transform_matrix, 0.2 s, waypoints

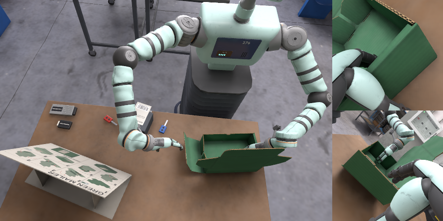R 502 -272 139, -2 31 -95, -8 95 31, 81, tips 13 -10 103, 18 89 104, 3 89 105. L 460 130 21, -1 18 -98, -7 98 18, 66, tips 13 1 105, 17 -79 105, 3 -76 105. Base. Camera 849 -314 1023, -52 2 -86, -3 100 4
right matrix: -0.997 -0.079 -0.016 0.502 -0.080 0.948 0.309 -0.272 -0.009 0.310 -0.951 0.139; gripper: 0.081; thumb: 0.013 -0.010 0.103; index: 0.018 0.089 0.104; middle: 0.003 0.089 0.105
left matrix: -0.997 -0.072 -0.014 0.460 -0.073 0.982 0.176 0.130 0.001 0.177 -0.984 0.021; gripper: 0.066; thumb: 0.013 0.001 0.105; index: 0.017 -0.079 0.105; middle: 0.003 -0.076 0.105
base: 0.000 0.000 0.000

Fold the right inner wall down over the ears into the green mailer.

right matrix: -0.997 -0.078 -0.018 0.503 -0.080 0.948 0.309 -0.272 -0.008 0.309 -0.951 0.139; index: 0.017 0.089 0.104
left matrix: -0.997 -0.071 -0.017 0.459 -0.073 0.975 0.208 0.132 0.002 0.208 -0.978 0.012; gripper: 0.058; thumb: 0.013 -0.004 0.106; index: 0.017 -0.075 0.106; middle: 0.003 -0.074 0.106
